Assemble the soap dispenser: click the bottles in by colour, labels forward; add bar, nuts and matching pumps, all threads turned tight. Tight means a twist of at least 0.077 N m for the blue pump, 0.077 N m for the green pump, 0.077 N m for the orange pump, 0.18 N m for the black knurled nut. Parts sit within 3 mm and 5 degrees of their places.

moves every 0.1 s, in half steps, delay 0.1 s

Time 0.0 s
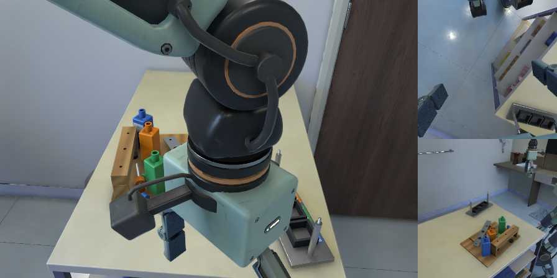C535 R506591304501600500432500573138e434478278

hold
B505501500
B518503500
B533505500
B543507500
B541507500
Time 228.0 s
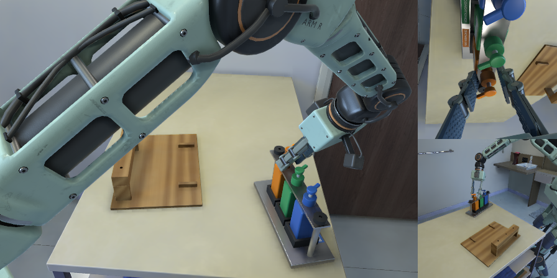C535 R551622404474586543415500447035e507518329

R507476490503502498500e491482491
R505474489516506484500e478454469
R499482491525510473500
R494488492521510468500
R494492495508510467500
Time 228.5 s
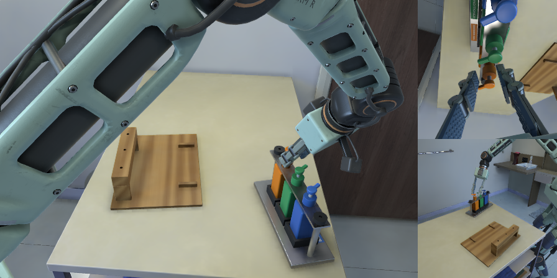C535 R551617401491583555414522454035e502506320

R494496505478504479500e453470531
R495496511448500493500e448498592
R500494517429500497500e449532628
R503490515423500499500e461564634
R503470508442498498500
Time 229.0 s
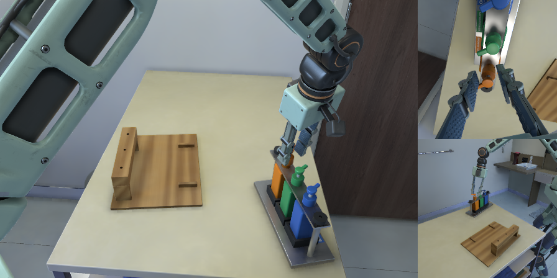C535 R550614404500599510416505446035e490509341

R502456503468490496500
R500456500488462497500
R497470502496432498504
R496488505498414501500
R497500507500408500500
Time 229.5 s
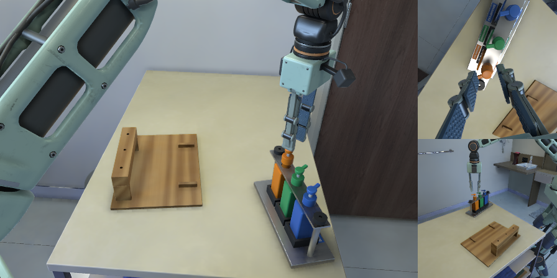C535 R550606405501600501447501415039e490512345

R499508506500406500500
R496510505500406500500
R496510505500410500500
R496508505500418500500
R498506504500438500500
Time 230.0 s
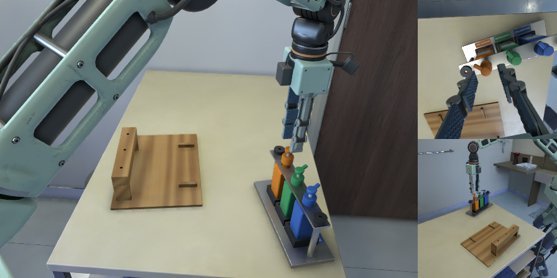C535 R549608407500600500529500404039e494514342

R500504503500462500500
R498502501500480500500
hold
hold
hold
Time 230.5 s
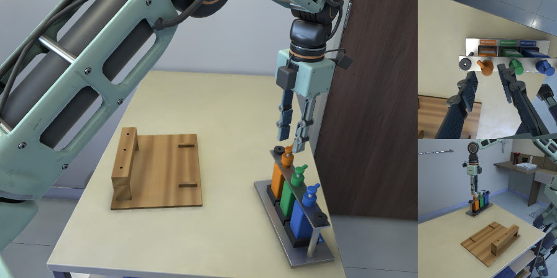C535 R549609407501600500546500411039e495514341

R500510500501500502500
R500520500500498500500
R500536500500494500500
R501542502500492500500
R502538499498494501500e504516512
R500526500500496500500
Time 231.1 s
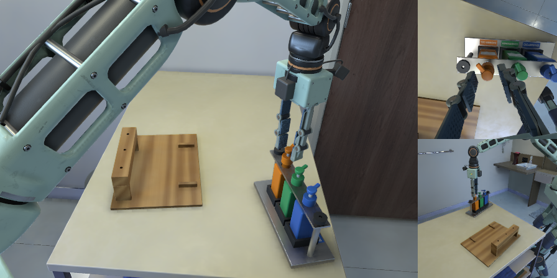C535 R549618407500600500550500413039e497517343

hold
R500502500
hold
R500500500500500500476
R500500500
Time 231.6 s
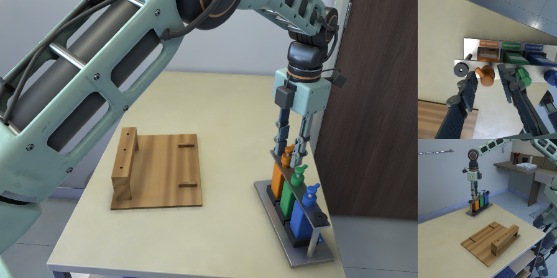C535 R549619407500600500551500414039e497518343

hold
hold
hold
hold
hold
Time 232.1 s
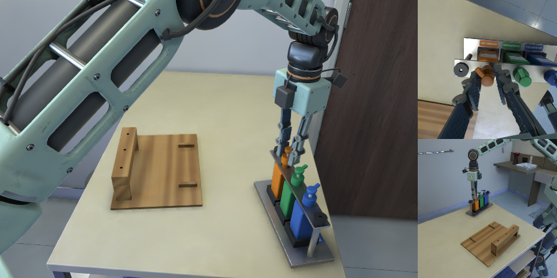C535 R549619407500600500551500414025e497518343

hold
R500502500500546500506
R500502500500592500500
R500502500500610500500
R500502500500610500500
R500502500500610500500
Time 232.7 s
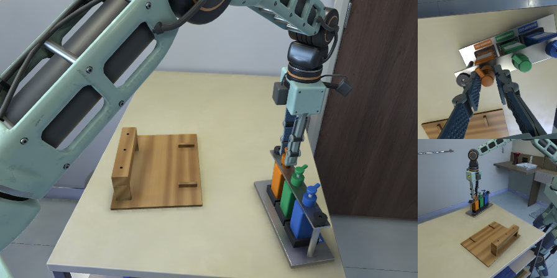C535 R549619407500600501489501401026e493517346

R500502500500610500500
R500502500500612500500
R500502500500610500500
R500502500498610501500e476508525
R500502500498610501500
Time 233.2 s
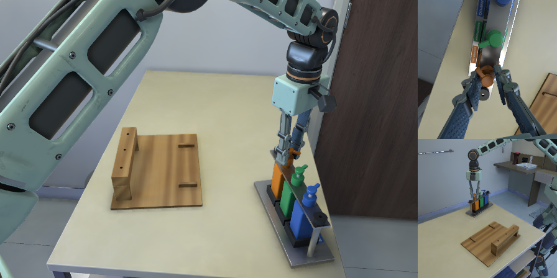C535 R549619407501600501409501458026e488517351

R500502500500612500500
R500502500500612500500
R500502500498610501500
R500502500498610501500
R500502500500612500500
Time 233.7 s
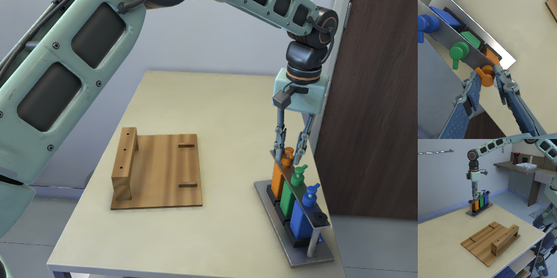C535 R549619407501600500418500557026e483519356

R500502500500610500500
R500502500500612500500e478512521
R500502500500612500500
R500502500500610500500
R500502500500610500500
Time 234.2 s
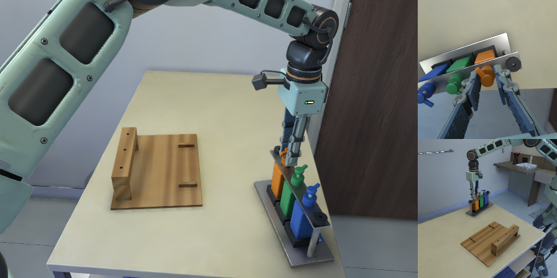C535 R549619407500600500506500600026e479522361

R500502500499612498500
R500502500499612498500
R500502500500610500500e481518518
R500502500500610500500
R500502500499612498500
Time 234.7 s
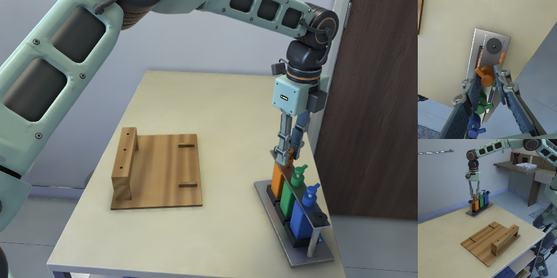C535 R549619407500600500589500546026e475527366

R500502500499610498500
R500502500500610500500
R500502500500604500500
R500502500499566498500
hold
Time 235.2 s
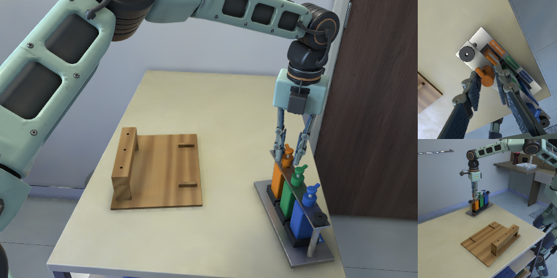C535 R549620407500600500586500450026e472530369

hold
R500502500500500500500
R500502500500500500510
R500502500500500500508
hold
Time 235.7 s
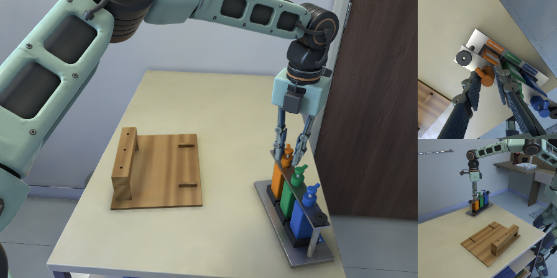C535 R549620407500600500586500449034e472530369

hold
R500492500500492500500
R500462500500450500500e499482491
R500436500500406500500
R500450500500386500500
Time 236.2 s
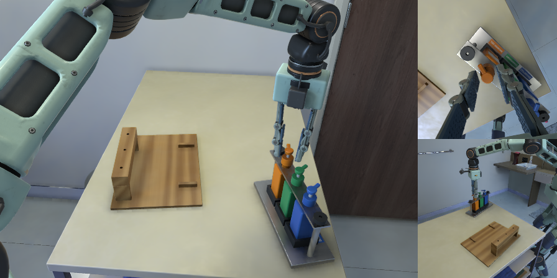C535 R549613407500600500598500482034e472526367

R502480499500382500500
R501500502500380500500
R500500500500380500500
R500500500500380500500e512488486
R500500500500380500500
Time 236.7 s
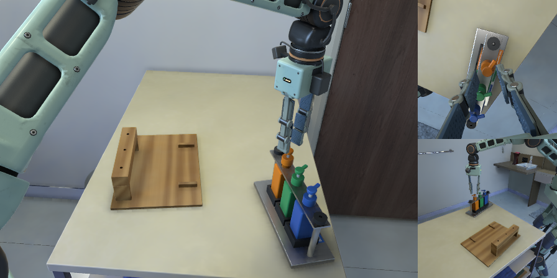C535 R549610407501600500560499580034e475521362

R500500500498382501500
R500500500500382500500
R500500500500382500500
R500500500500380500500
R500500500500380500500e515492487
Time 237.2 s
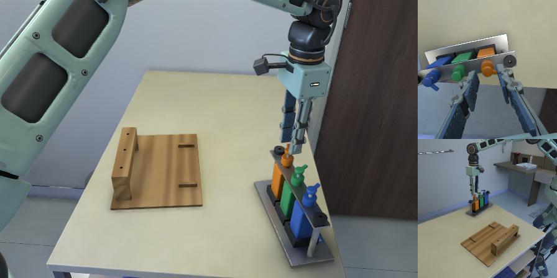C535 R549610407501600500455500589034e480517356

R500504500500380500500
R498526501500380500500
R500550500500388500500
R500548500498430501500
R500528500500476500489
